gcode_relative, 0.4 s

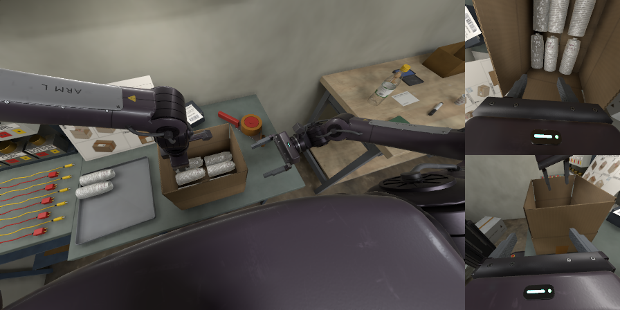R 357 -201 189, 1 94 -34, 100 -1 0, 110. L 433 68 207, 24 14 -96, -97 1 -24, 62. Base. Head -17 60. Camera 119 -24 715, 47 -15 -87, -30 -95 0

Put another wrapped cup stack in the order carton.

T1 G91 G1 X-0.2 Y0.4 Z0.1
T2 G91 G1 X24.7 Y84.0 Z37.7 A-2.6 B1.2 C-0.6 S62.2
